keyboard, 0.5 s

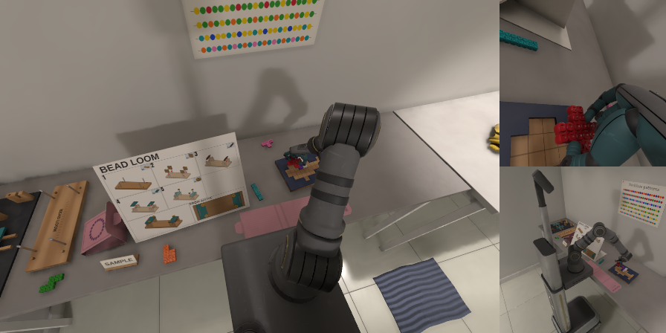R 184 660 490, -1 100 0, -90 -1 43, 18, tips 14 18 91, 14 59 92, 5 37 53. Base. Camera 723, 0 81 58, 100 0 0

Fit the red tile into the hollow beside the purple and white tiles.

> d27 f27 s15 x15
